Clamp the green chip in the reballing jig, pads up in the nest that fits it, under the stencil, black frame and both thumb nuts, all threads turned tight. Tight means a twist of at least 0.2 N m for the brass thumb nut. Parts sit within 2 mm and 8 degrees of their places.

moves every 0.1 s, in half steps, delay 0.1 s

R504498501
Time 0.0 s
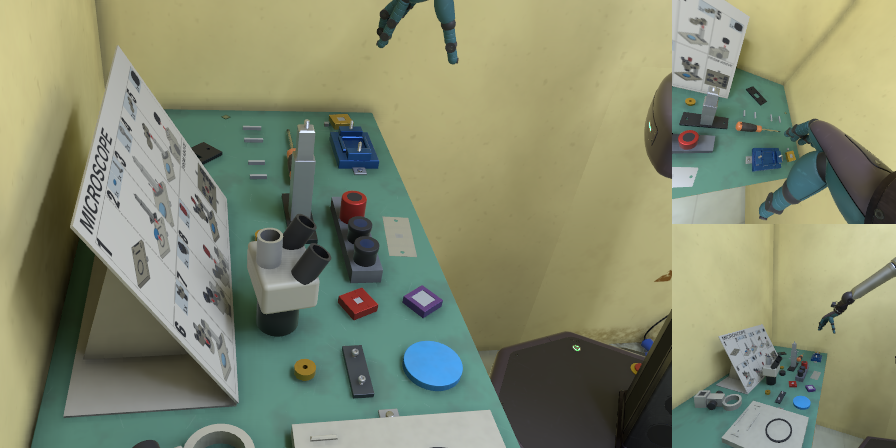C536 R539594506500600500408500539096t515488623i521606624m504606625r487607622l472604602e636489496

B502501504
B506503514
B511506529
B516509543
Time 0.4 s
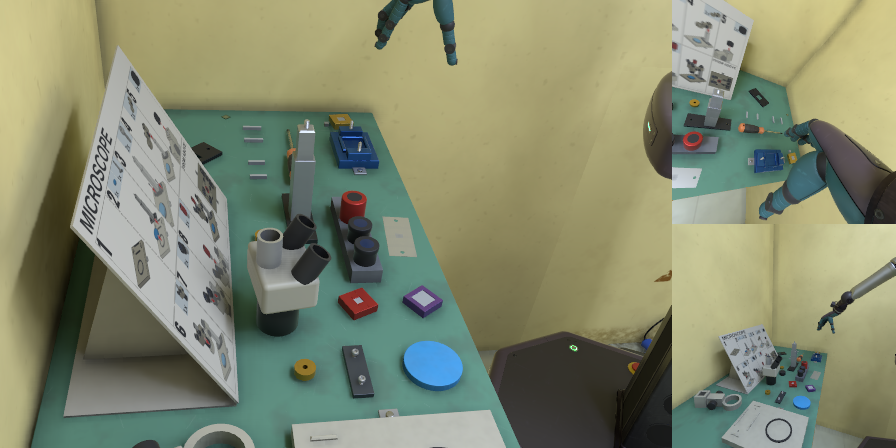C536 R536594501500600500406500535096t515488623i521606624m504606625r487607622l472604602e634489494

B521511555
R500500500 B525514565
B527516572
B529517576
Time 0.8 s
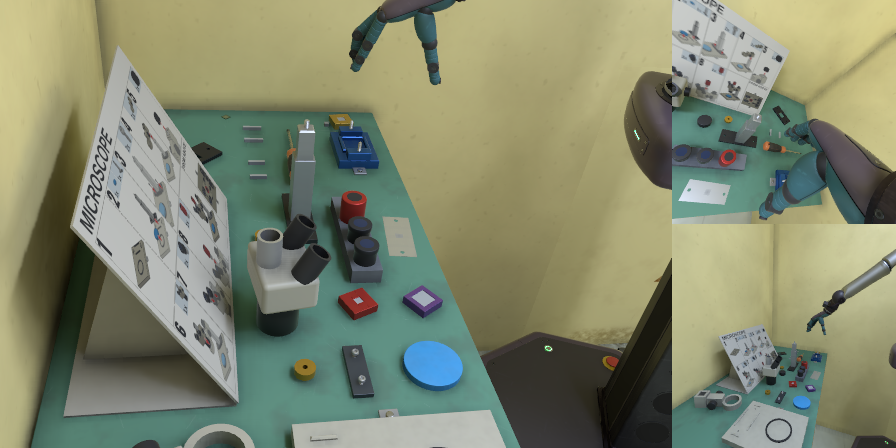C536 R525594474500600500402500518096t515488623i521606624m504606625r487607622l472604602e623489484

B529516577
B528516575
B526515569
B523513561
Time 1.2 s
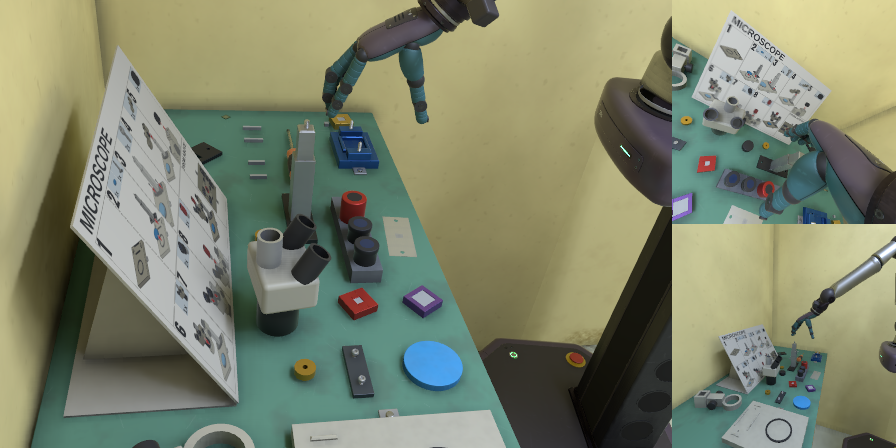C536 R519594439500600500400500496096t515488623i521606624m504606625r487607622l472604602e612489471

B519511551
B514508539
B509505524
hold
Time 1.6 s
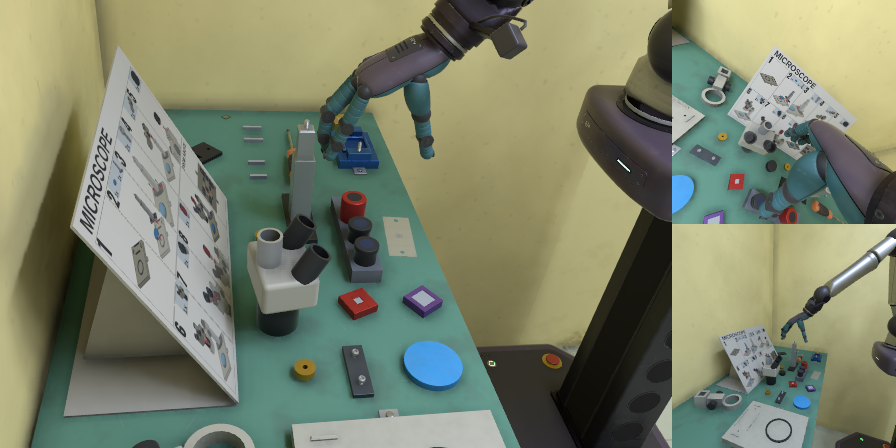C536 R519594420500600500401500484096t515488623i521606624m504606625r487607622l472604602e608489462

hold
hold
hold
hold
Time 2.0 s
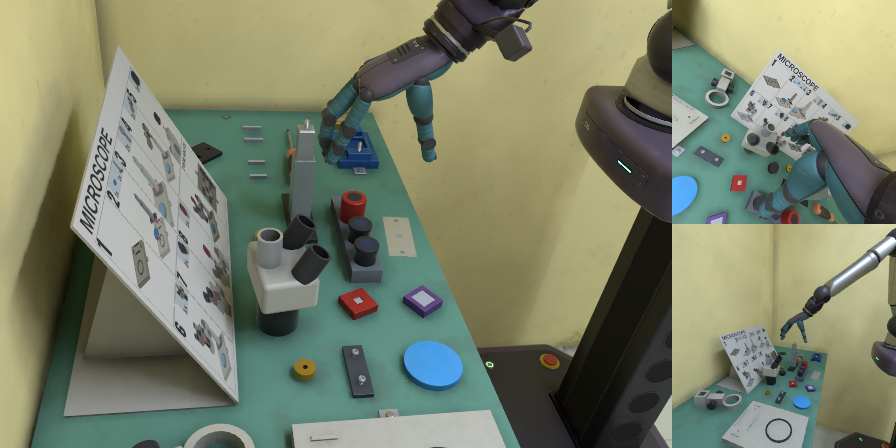C536 R519594420500600500401500484096t515488623i521606624m504606625r487607622l472604602e608489462

R502500501
R502510504e500512500
R502526504e500528500
R502546504e498544499
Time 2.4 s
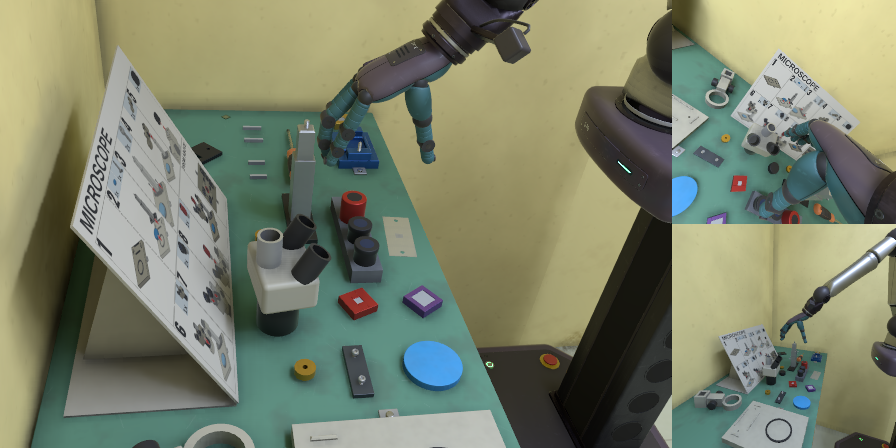C536 R519596420500600500401500484096t515488623i521606624m504606625r487607622l472604602e608491462

R503560503e497554495
R503562503e497556495
R502558501e498556496
R502546501e502554504
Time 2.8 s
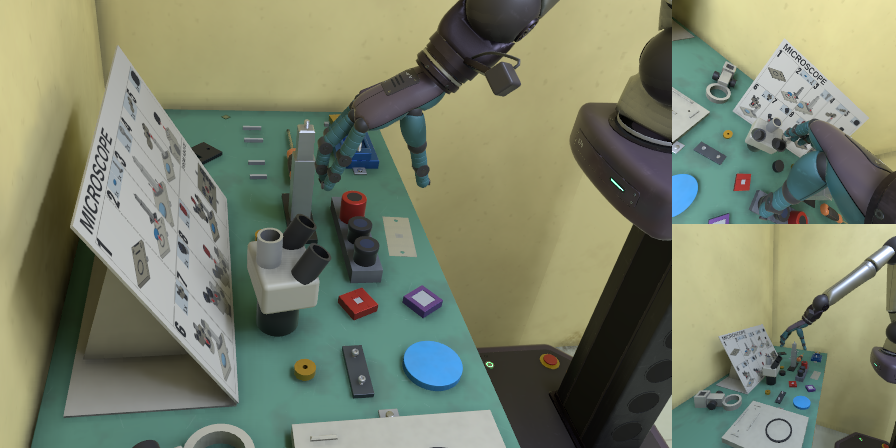C536 R519606420500600500401500484096t515488623i521606624m504606625r487607622l472604602e607499461

Re505540507
hold
hold
hold
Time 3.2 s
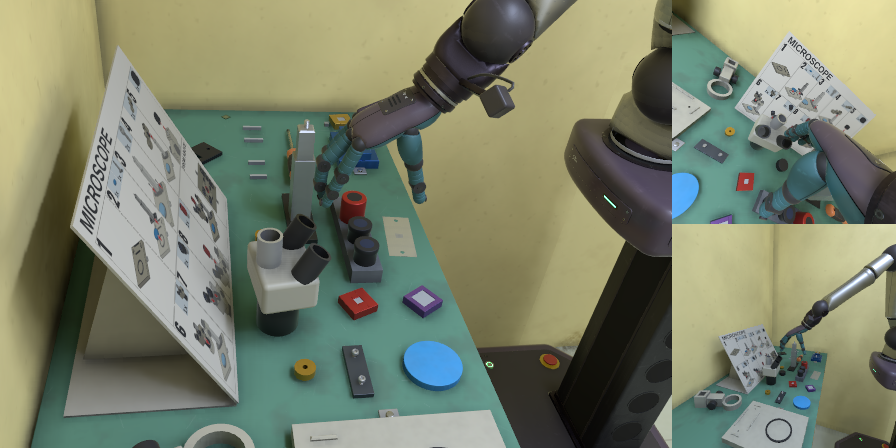C536 R519609420500600500401500484096t515488623i521606624m504606625r487607622l472604602e608504462

hold
Rm500499500
Ri498500500m500485500r500492501l500499501
Ri496500500m500453485r500462496l502480507
Ri495500500m501445465r502437471l505448498
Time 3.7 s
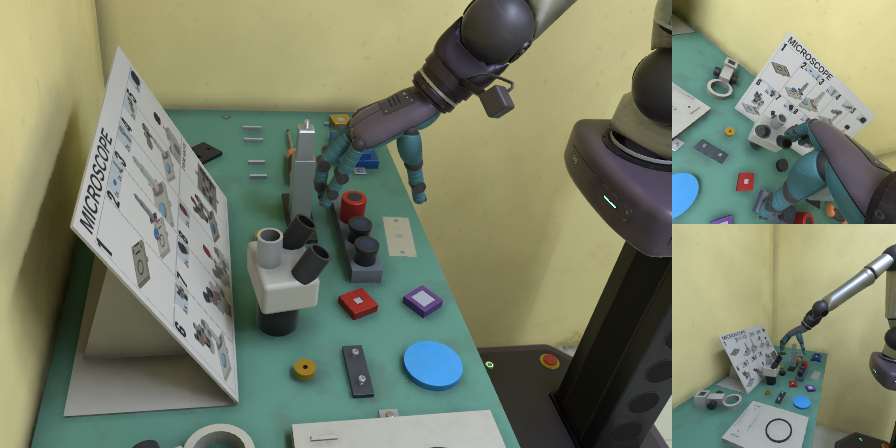C536 R519609420500600500401500484096t515488623i520606624m504596625r487601622l472603603e608504462

Rm502459453r502447450l507438471
Ri498500500m502483465r502475452l505460452
Rr501496474l502487464
Rl500500483
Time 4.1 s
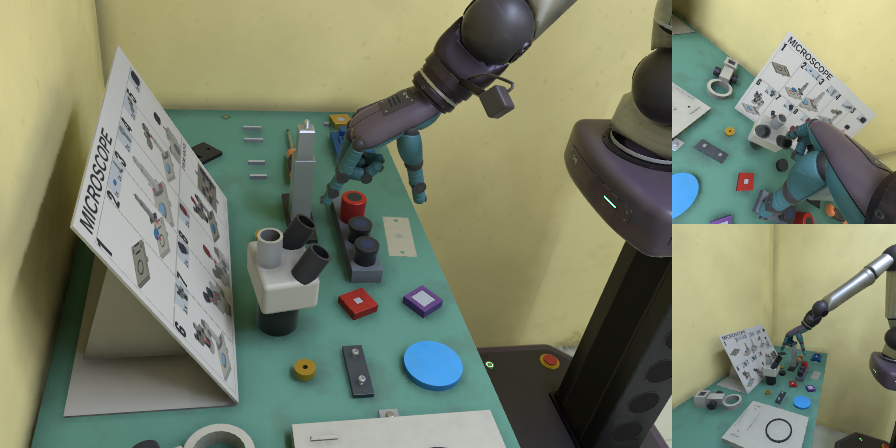C536 R519609420500600500401500484071t515488623i516605624m506544577r490540571l479538569e608504462

Rr500500498
R502494507t500511501i500489501m500500499r500500498l500501497
R501484514
R501476534502500501500t500513500i500487499
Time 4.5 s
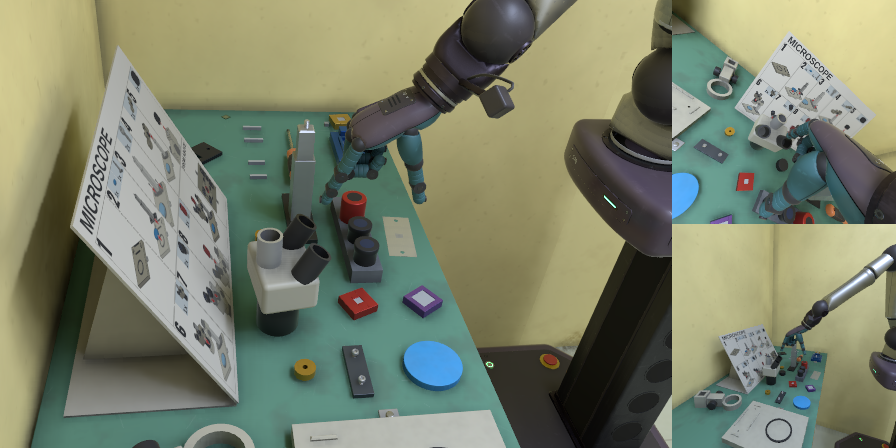C536 R519609420500600500401500484062t515494624i515598625m506543574r490540566l478539560e608504463

R501472560504498501500t500510496i500487489
R502478589504496501500t500512489i500486484
R501484619507496501500t500511485i499496493
R499492638507496501500t500506490i500499495
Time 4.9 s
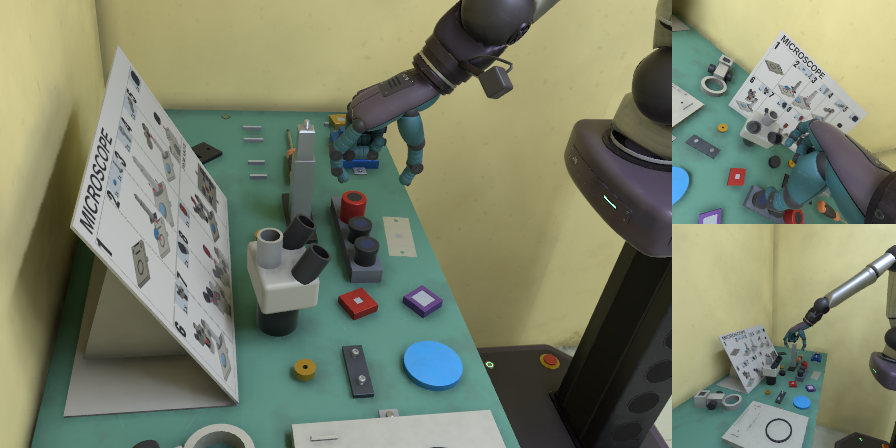C536 R519605430500600502401500483037t515510617i516580612m506543574r490540566l478539560e612502469

R499500648509496502500t500507498i501493496m500500499r500500499l501500499
R498508652509494502500t500500499i501498496m499500500r500501500l501500500
R499514654509494502500t500505497i500497500m500500499l501500499
R499518654509494502500t501509495i501494500m500500497r500500497l500500498
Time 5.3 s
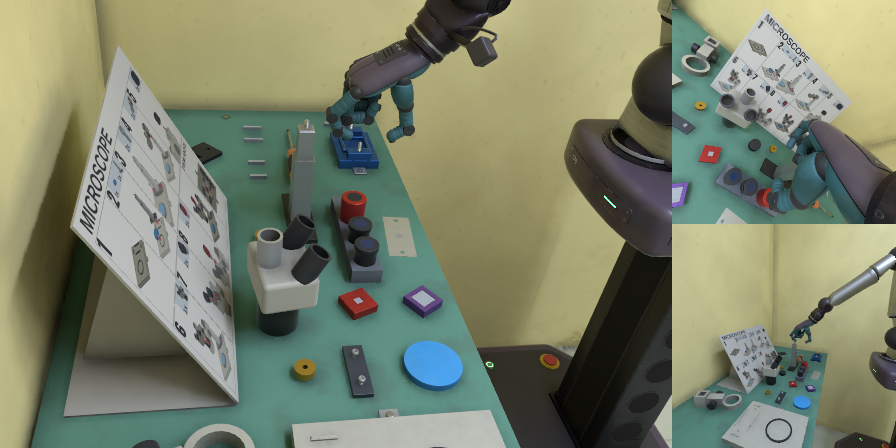C536 R518606453499600507402500480030t516516611i516577609m506543574r490540566l479539559e615501475

R499520654509496502500t500498499i500502500m500500501r500500501l500500501
R500524652509496502500t500495500r500500501l500500501
R500528652509496502500m500500502
R500532652509494502500
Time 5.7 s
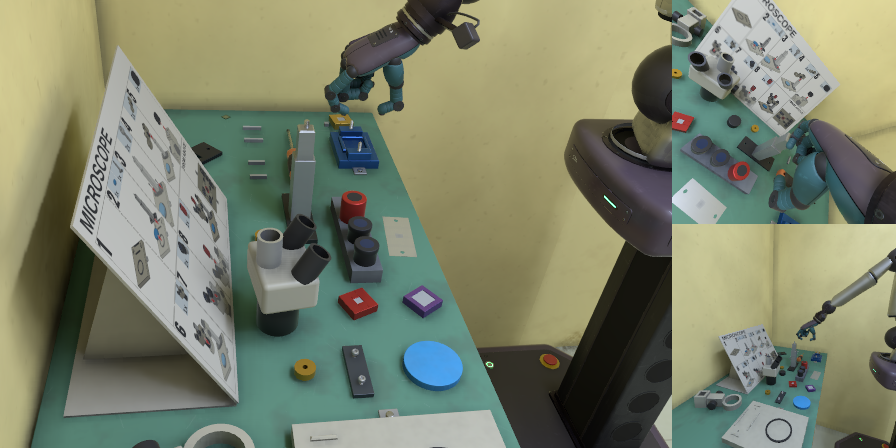C536 R517609476498599511402500478030t516516608i516578609m506543574r490540566l479539560e613502483

R500534652510494503500
R499536651510494503500
R500540649509494505500
R500544646507496503500
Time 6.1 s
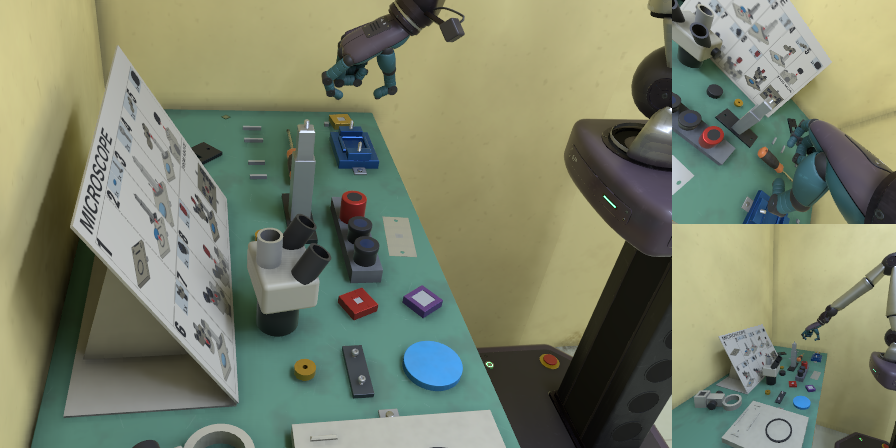C536 R517615500496599516403500475032t516515608i516579609m506543574r490540566l479539560e610505497

R500548646507496503500
R500552644509496502500
R499558641509496502500
R499564638509496502500
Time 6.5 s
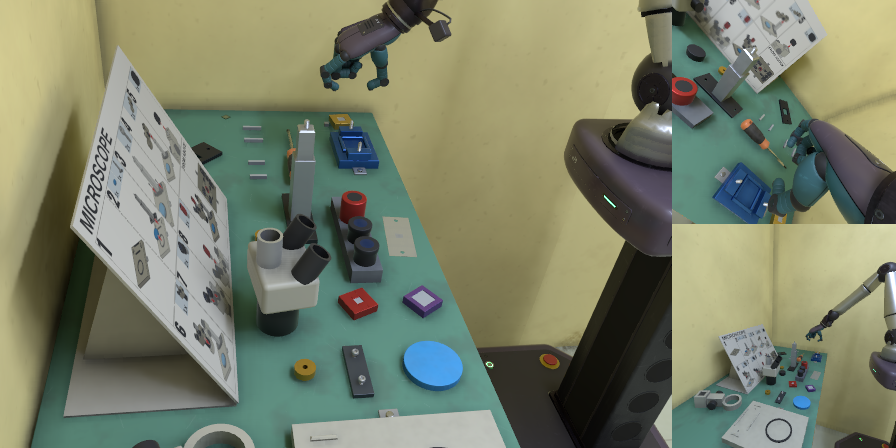C536 R516622523495598520404500473032t516515608i516579609m506543574r490540566l479539560e608512515

R500570634507496503500
R502580628507496503500
R503590621507496503500
R501596604507496503500
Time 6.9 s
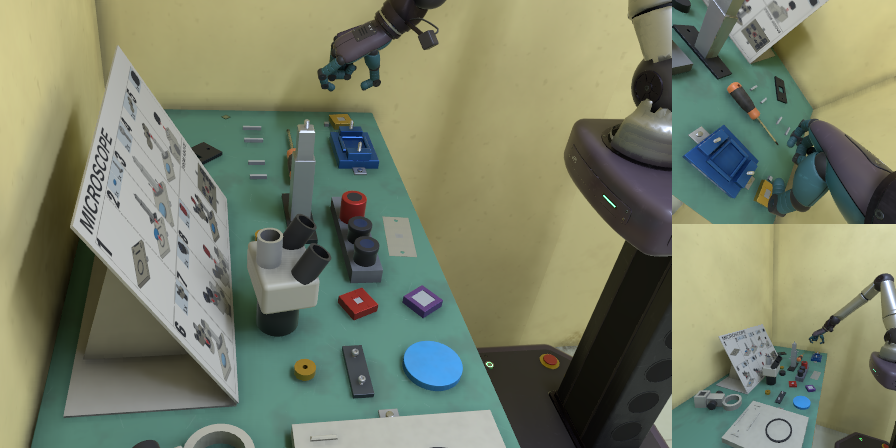C536 R515634545493597523404500470032t516515608i516579609m506543574r490540566l479539560e607524533

R501596578
R500586551
R502568530
R501548514
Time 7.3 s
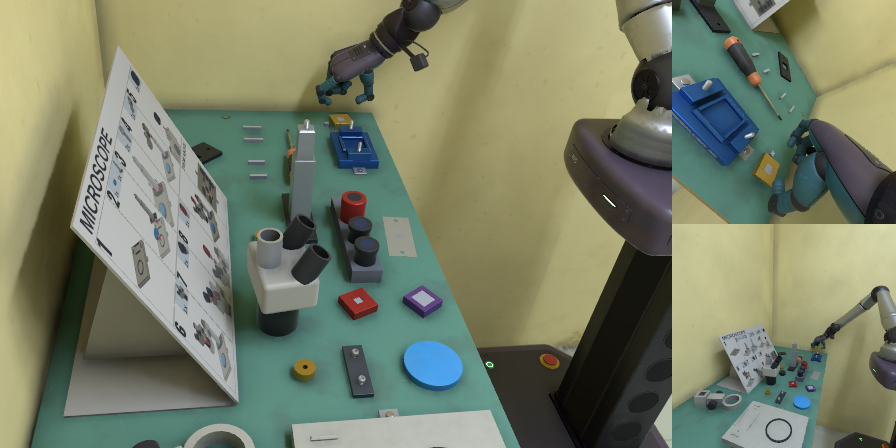C536 R515649557491596525405500469032t516515608i516579609m506543574r490540566l479539560e606537545

hold
hold
hold
hold
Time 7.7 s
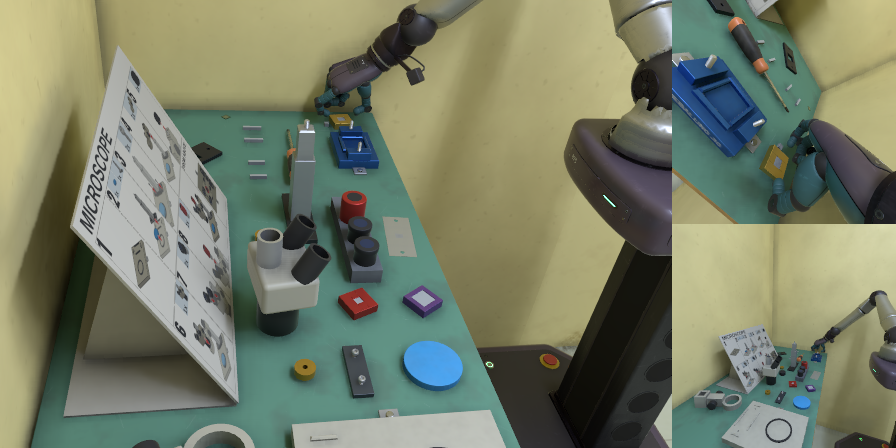C536 R515653559491596526405500469032t516515608i516579609m506543574r490540566l479539560e606540546

hold
hold
R503498497
R504496495
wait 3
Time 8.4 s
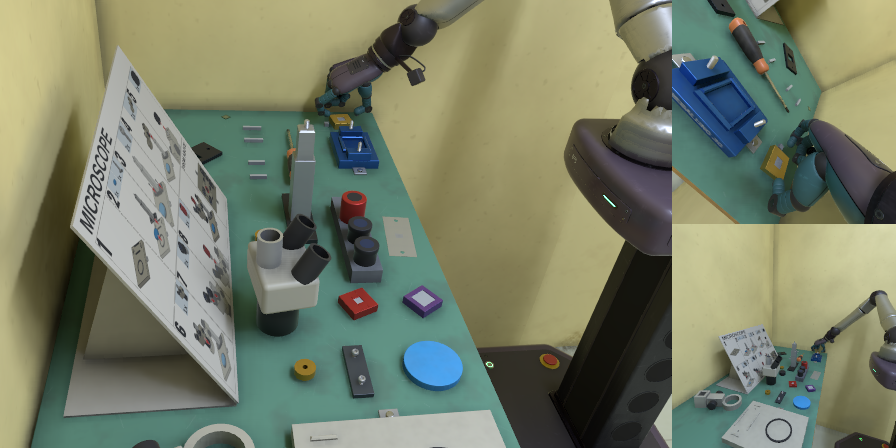C536 R515653558491596526405500469032t516515608i516579609m506543574r490540566l479539560e606540546

hold
R500504500
R502510501503498500500
R502516501
R502518501t501504498i501495498
R501514498500500500500t501505498
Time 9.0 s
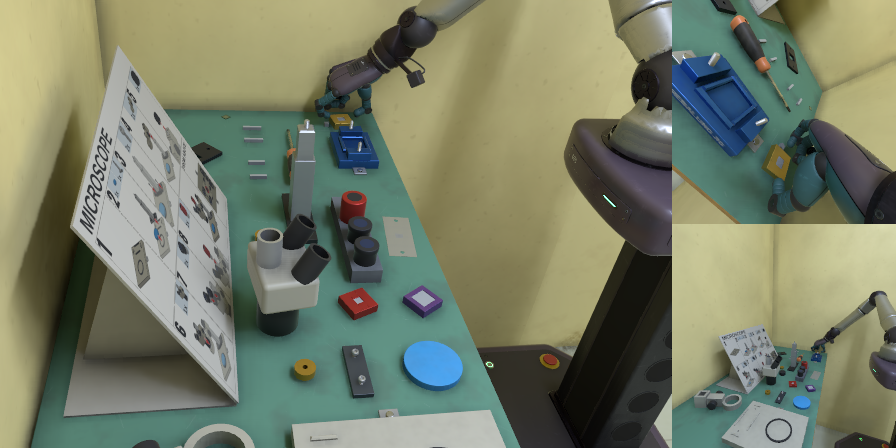C536 R515655559491596526405500468032t516515608i516579609m506543574r490540566l479539560e605541547

R501510498i500496499
R501506498t500505500i500495500
Ri500495500
Ri500495500
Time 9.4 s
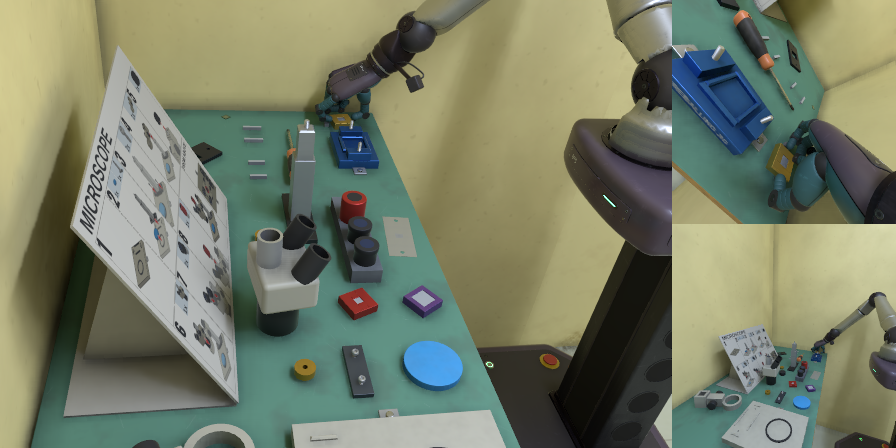C536 R515657559491596526405500468022t516521607i517572608m506543574r490540566l479539560e605543548

Rt500499499i500498499
Rt500502499i501496498m500500498r500500498l500500498
Rt500506498i501493497m500500497r500500497
Ri501494498m500500497r500500497l501500497
R501498498t501508498i501492498m500500497r500500497
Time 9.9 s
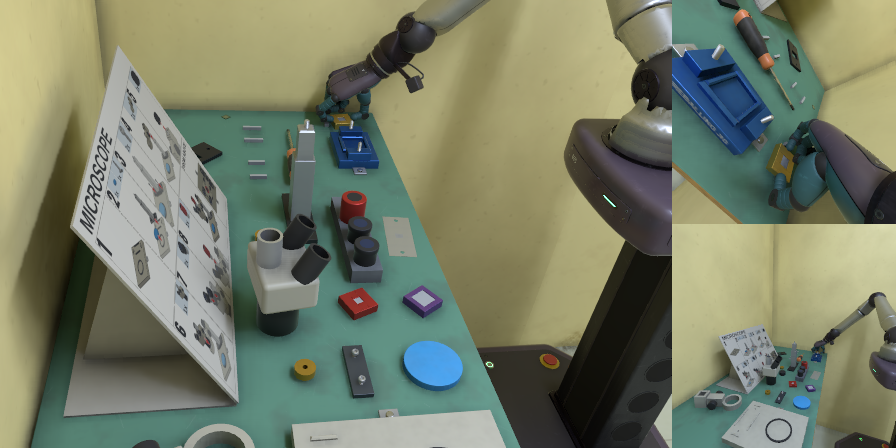C536 R515657559491596526405500468022t516521606i517571607m506544572r490540564l478539558e605543548

R501494498m500500497r500500497l501501497
R501490498m500500497r500500497
R501482498m500500497r500500497l500500498
R501478498m500500497r500501497l500500498
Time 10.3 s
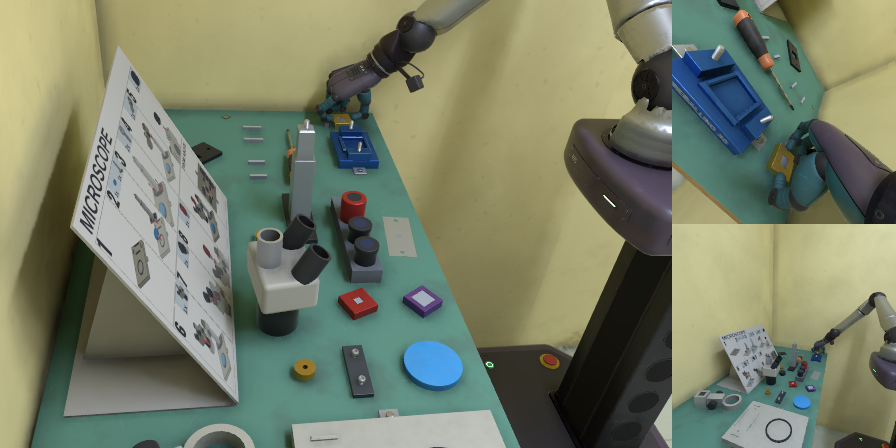C536 R515656559491596526405500468021t517521607i517571608m506544568r490540560l479540554e605542547

R501482498
Rm500500497r500501498l500501498
Rt500505498i501494498r500501498
Rt499503499i500496499m500501498
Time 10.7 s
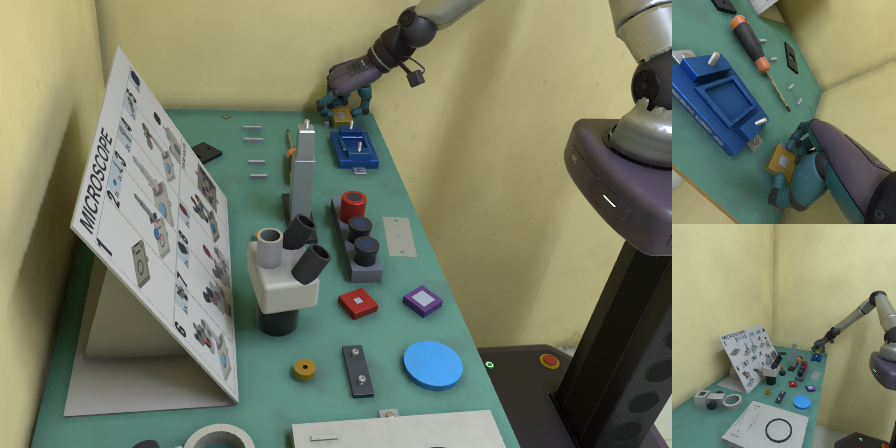C536 R515654559491596526405500468021t517521607i517571608m506544565r490541557l479541552e606540546

Rr499501500l500501500
Ri501496499m500501501
R503490497
R503478497
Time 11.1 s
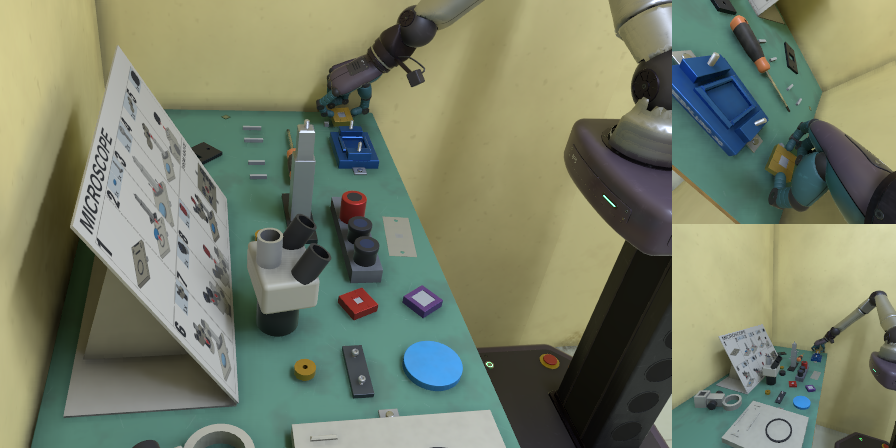C536 R515654559491596526405500468022t517522607i517571608m506545564r490542557l478542552e606540546

R504462488498502499500
R506446477494504498500
R511436452488506498500
R515434424481510498500t500504499i500495498
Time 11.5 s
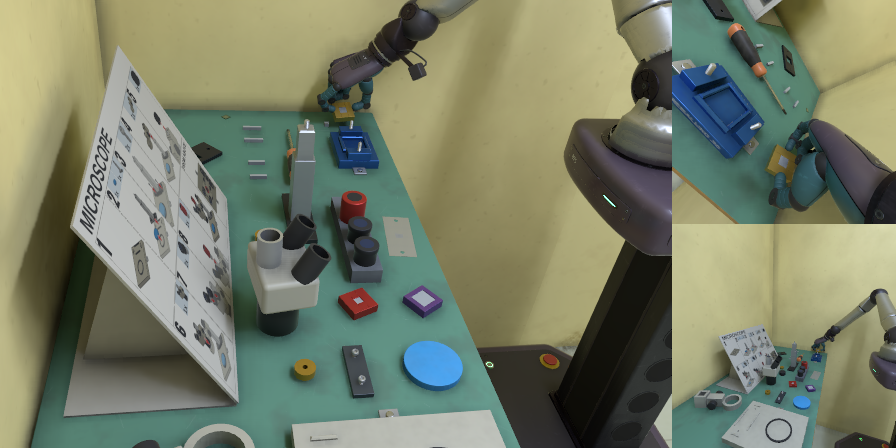C536 R516648557492597525405500470022t517522607i517571608m506545565r490542557l478542552e607534542

R521448401475512496500t500503499i500496498
R523468385471516495500
R522498390471514495500r500500501l501499501
R520524405475512496500
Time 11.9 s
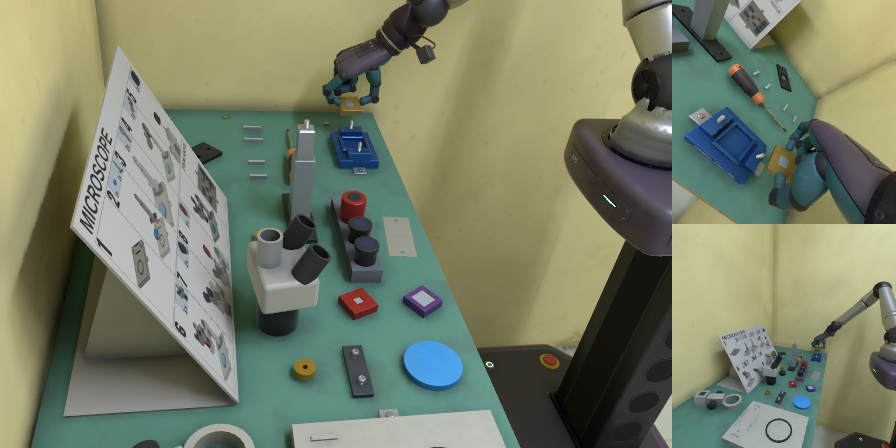C536 R519641541496599513403499476022t517521607i517572608m506545565r490542557l478542552e608526536

R514540434483508496500i501495498
R510544459488506498500i501496499
R506536479
hold
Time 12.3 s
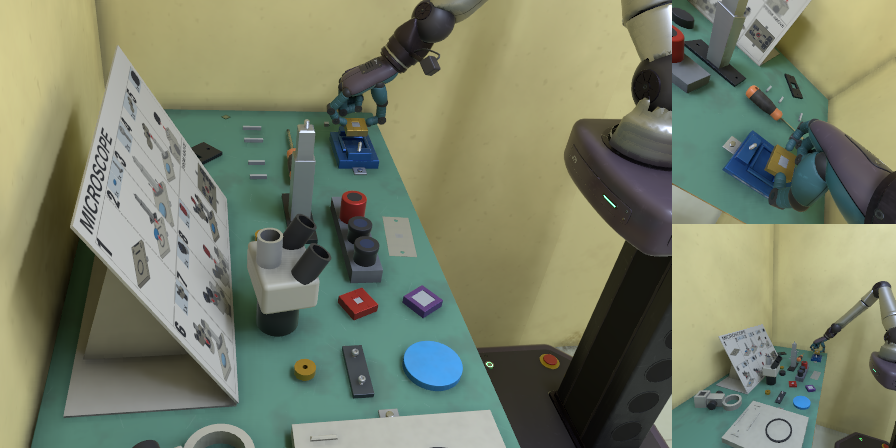C536 R521647531498600503402499481022t517521607i517571608m506545565r490542558l479541553e606530538

hold
R501502498
hold
hold
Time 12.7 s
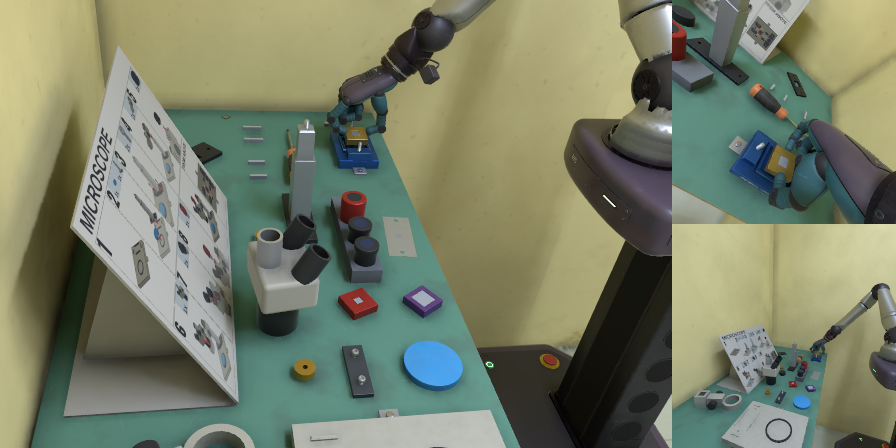C536 R521649530498600502402498482022t517521607i517571608m506545565r490542558l479541553e606531539

hold
hold
R500502500484502497500
R500504500471504495500
R499508502471504495500
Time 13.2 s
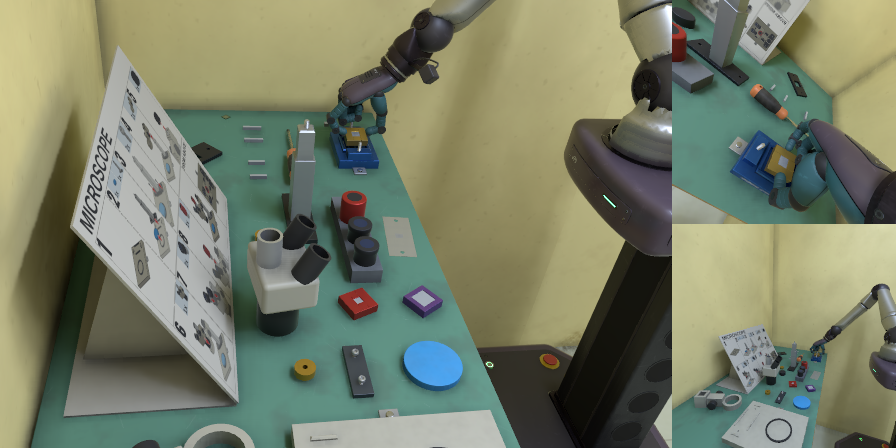C536 R521649530499600496402498482022t517521607i517571608m506545565r490542558l479541553e607532541

R500508500
R501510498
R501510498
R501510498
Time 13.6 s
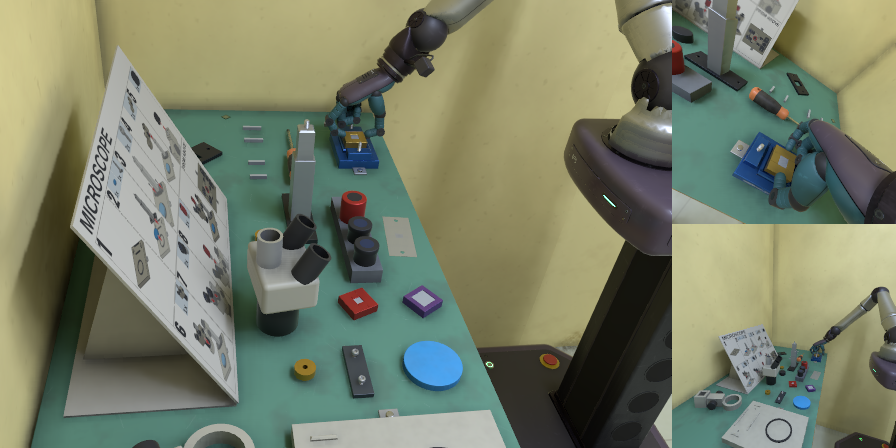C536 R521651530501599488401499483022t517521607i517571608m506545565r490542558l479541553e607535543

R501508498t500502499i500497499
R501508498t500501499i500499500
Rt500499500i500501500
Rt499497500i500504500
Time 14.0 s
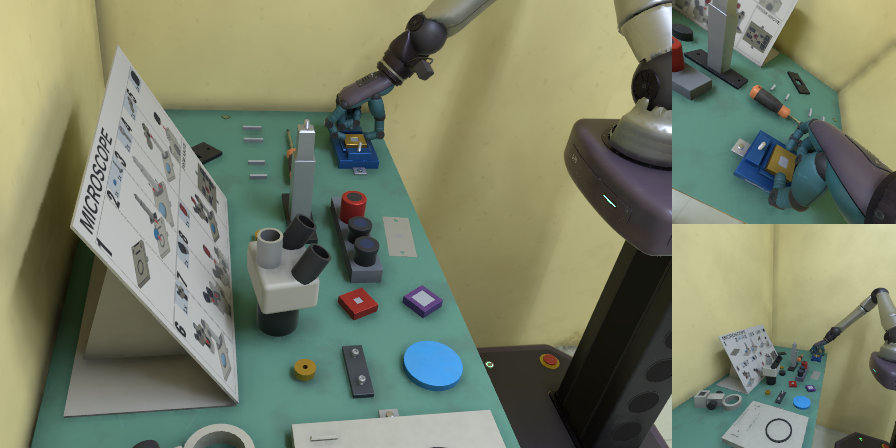C536 R521652530501599488401499484022t517521607i517572608m506545565r490542558l479541553e607536544

Rt498495501i500506500
Rt499496500i499505500m500500501r500500501l500500501
Rt500498500m500499505r500499504l500498502
Rm500499507r500499505l501498503
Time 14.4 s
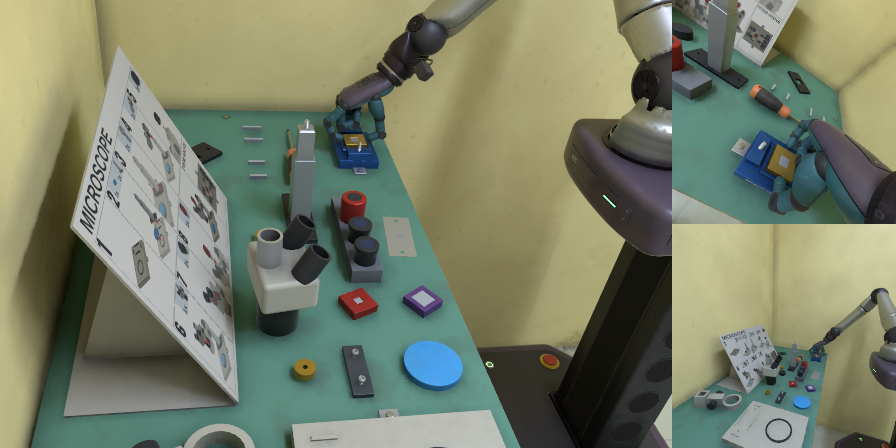C536 R521652530501599488401499483029t515516607i516577608m506544566r490542560l478540554e607537544

Rm500499507r500499505l501498503
Rr500499503l500500502
Rm500500502r500500502l500500502
Rm500500501r500500502
Rl501500502
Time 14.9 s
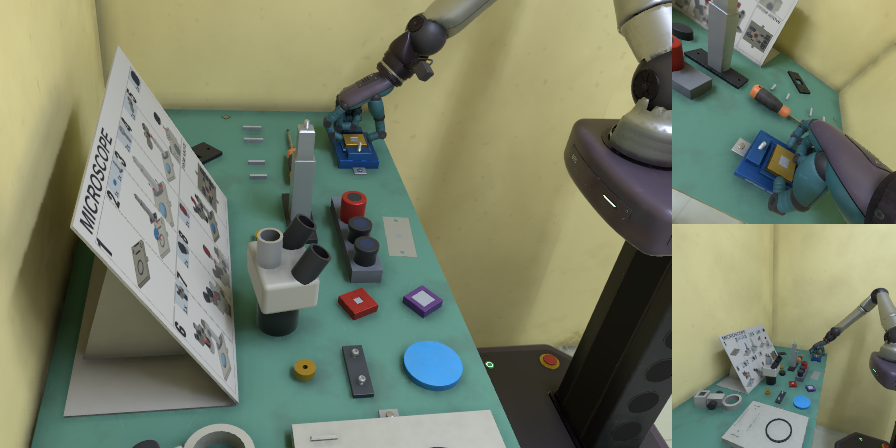C536 R521652530501599488401499484029t516516607i516577608m506543574r490540566l479538559e607537544

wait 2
R501490498
R500480500t501505500i501494500
R497470500t501507500i500497500
R492464504502498501500t500504499i500496499m500500499r500500499l500501499
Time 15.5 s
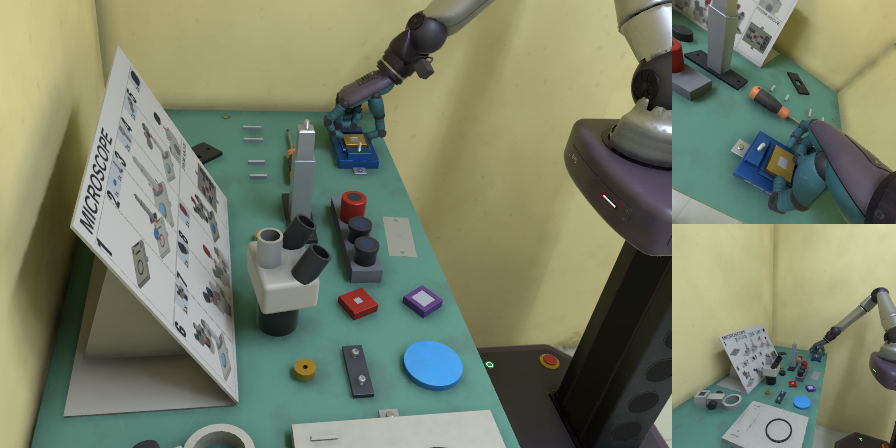C536 R521649530501599488401499483022t516521607i516574608m506543574r490540566l479539559e607535543

R474460510507496503500t501508500i500495500m500500501r500499500l500501500
R452458518513492503500l500500501
R425460526521488506500t501505500i500495500m500500501
R401466536526486506500t500500499i500496500
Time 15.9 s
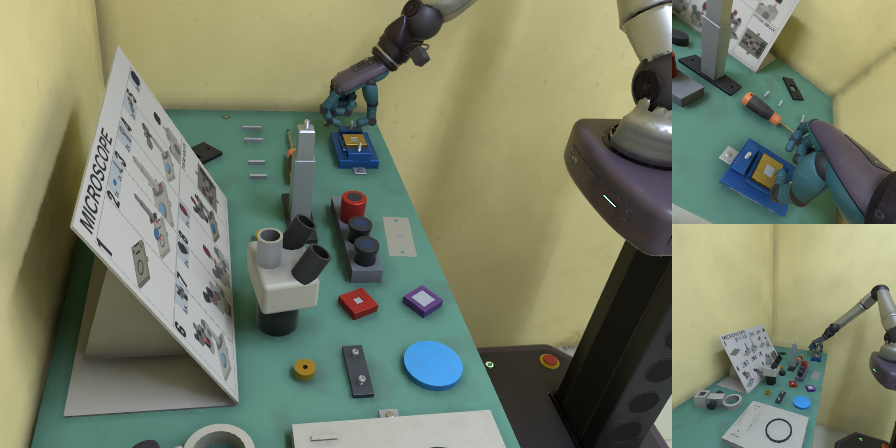C536 R514644532499600494402498480013t517528607i517569608m506543574r490540566l479539560e604532539

R388476543531484510500t500499500r500501500e421508467
R380484547532482511500t500501500i500498500
R379494548533482514500t500500499i500497499m500500499r500501499l500500499
R377500547533480514500t500501500i500499500m500501500r500500499l500501500
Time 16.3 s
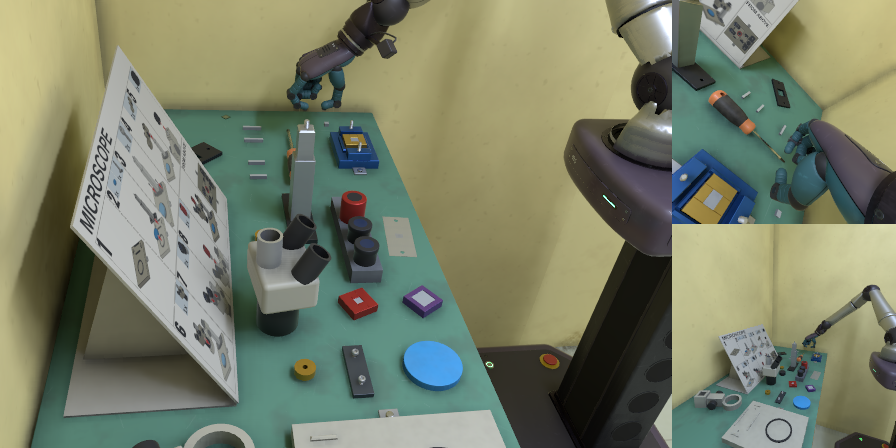C536 R493641541493599512405497469012t517528606i517565608m506543574r490541566l479539559e591534535

R380510547533482514500m500501500r500499500
R380516547533482514500m500500501r500500501
R383524547531482515500
R385530546530482517500l500499500
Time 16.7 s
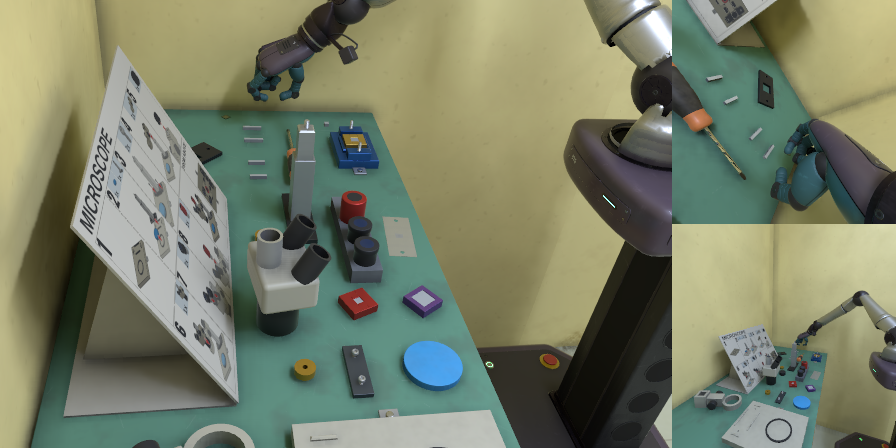C536 R476643548485595526408496460011t517528607i517565608m506543575r490540566l479540560e579544533

R399538542527484514500
R414542536523486513500
R436544525517490511500
R455544518512492510500
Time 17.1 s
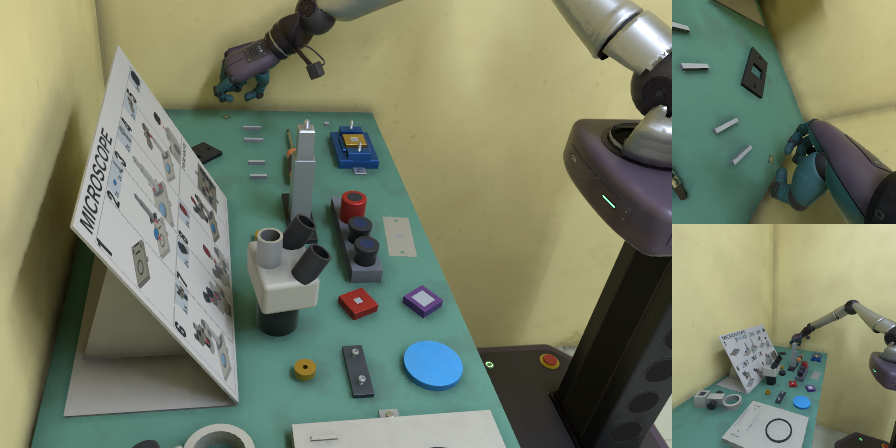C536 R460649555476590536412496452011t517528607i517565608m506543575r490540567l478539560e570559534

R476536511
R488526506
R496514502
hold
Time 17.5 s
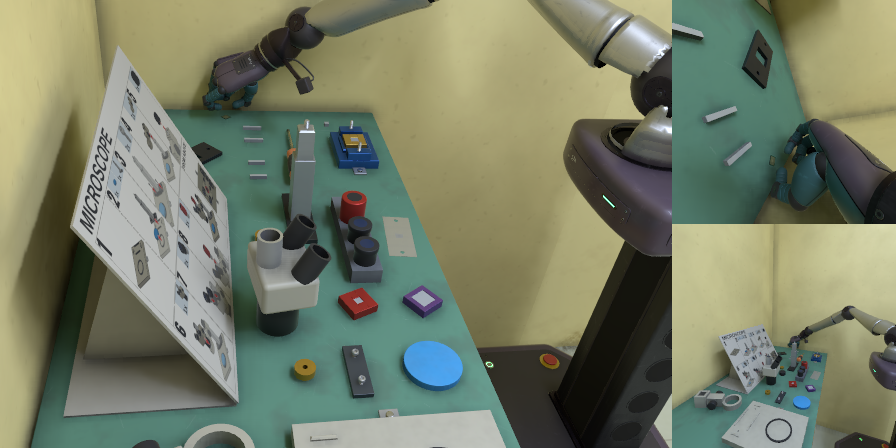C536 R457655556473588538413495450011t517528607i517565608m506543575r490540567l478539560e568566535

hold
hold
R501508498503498500500
R498516499503496500500
R498522499
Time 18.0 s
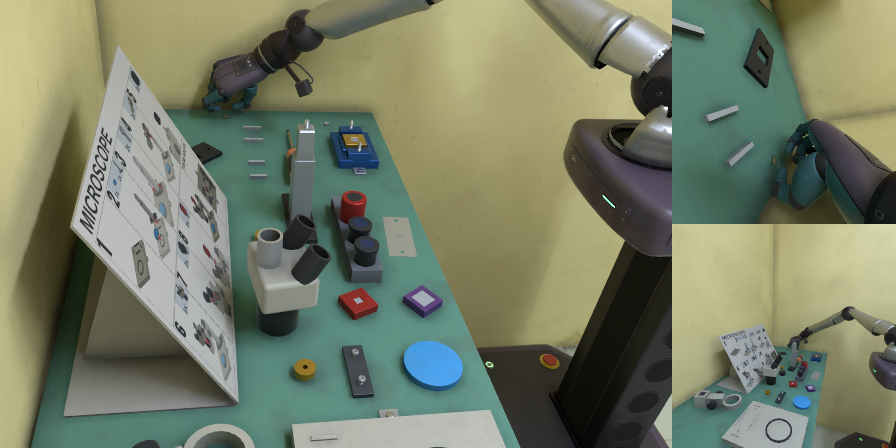C536 R456655556473588539414495450011t517528607i517565608m506543575r490540567l478539560e568567535

R500520497
R501516498
hold
R501506498
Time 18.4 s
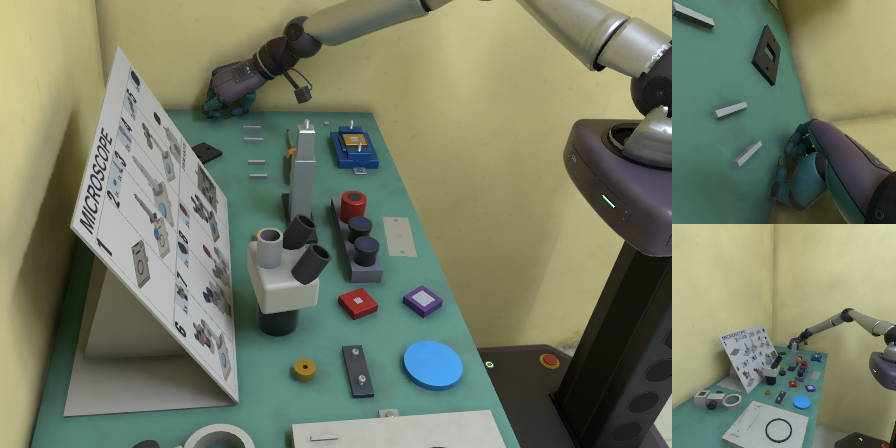C536 R456658556472588539414495449011t517528606i517565608m506543575r490540567l478539560e567569535

R501506498
Rt501505501i501495500
hold
Rt501504500i501495500
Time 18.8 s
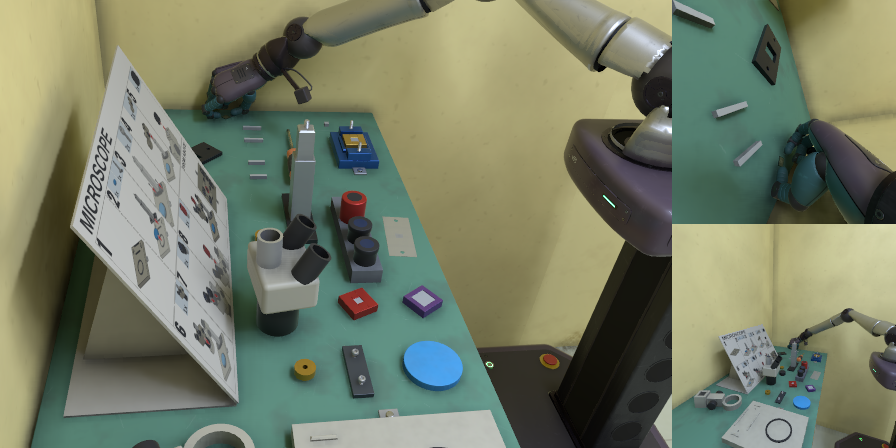C536 R456658556472588539414495449007t517531606i518563608m506543575r490540567l478539560e567570535

R504508498t501502500i500495500
Rt501502500i500495500
Rt501502500
Rt501503500i501495500
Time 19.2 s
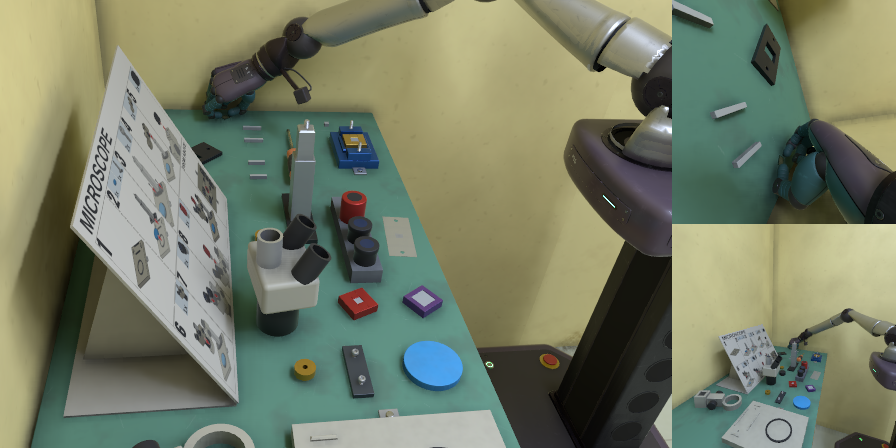C536 R455658556472588539414495449003t517534606i518560608m506543575r490540567l478539560e567570535

Rt501503500i501495500
Rt500503500
Rt500499499i500498499r500500499
Rt501502498i501496498m500500498r500500498l501501498
Rt501504498i501494497m500500497r500500497
